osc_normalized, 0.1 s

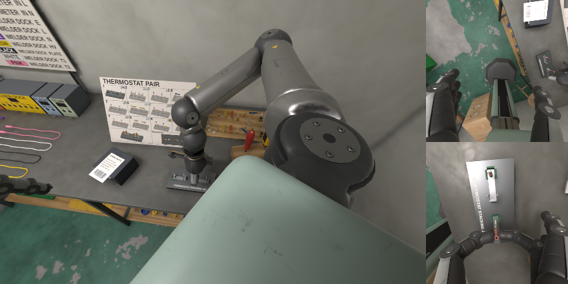R 338 -268 70, 3 -1 -100, 50 -87 2, 2, tips 0 -12 129, 23 83 143, 0 8 131, -23 87 141. L 398 102 403, 0 0 -100, 0 -100 0, 126, tips 0 76 145, 23 -74 147, 0 -74 147, -23 -74 147. Base. Head -52 52. Camera 100 -60 676, 38 -48 -79, -79 -62 0

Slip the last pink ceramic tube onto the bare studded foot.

[0.002, 0.003, -0.004, -0.009, -0.007, -0.001, 1.00, 0.000, 0.000, 0.000, 0.000, 0.000, 0.000, 0.000, 0.000, 0.000, 0.000, 0.000, 0.000, 0.000, 0.000, 0.000, 0.000, 0.000, 0.000, -1.00, 0.000, 0.000, 0.000, 0.000, 0.000, 0.000, 0.000, 0.000, 0.000, 0.000, 0.000, 0.000, 0.000, 0.000, 0.000, 0.000, 0.000]
